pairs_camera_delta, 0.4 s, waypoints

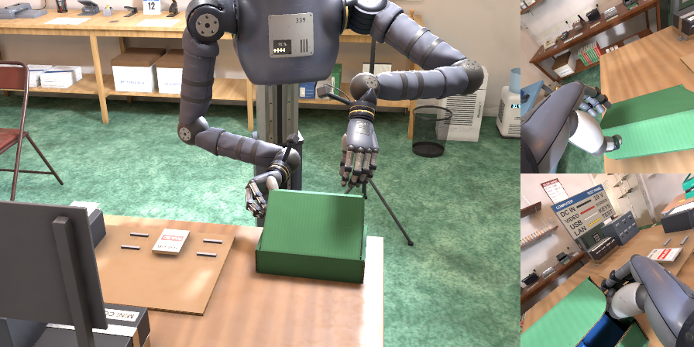R 18 86 1439, 19 70 -69, -95 -3 -30, 1, tips 17 37 124, 22 54 127, 4 53 124, -12 56 121, -28 50 110. L 201 6 1370, -21 91 36, -2 -37 93, 48, tips 15 -15 124, 21 -79 126, 4 -78 125, -12 -79 122, -28 -81 109. Camera 836, -2 -89 -45

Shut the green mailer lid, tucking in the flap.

R: position x=+2 y=+3 z=+1 rotation rx=+0.6 ry=-0.7 rz=-0.1 grip=-1 thumb thumb_x=-1 thumb_y=+12 thumb_z=-4 index index_x=-2 index_y=-16 index_z=-7 middle middle_x=+0 middle_y=+0 middle_z=-1 ring ring_x=+0 ring_y=+0 ring_z=+0 little little_x=+0 little_y=+0 little_z=+0 | L: position x=-58 y=+20 z=+14 rotation rx=+8.6 ry=+14.7 rz=-6.7 grip=-1 thumb thumb_x=+0 thumb_y=+0 thumb_z=+0 index index_x=+1 index_y=+0 index_z=+0 middle middle_x=+0 middle_y=+0 middle_z=+0 ring ring_x=+0 ring_y=+0 ring_z=+0 little little_x=+0 little_y=+0 little_z=+0
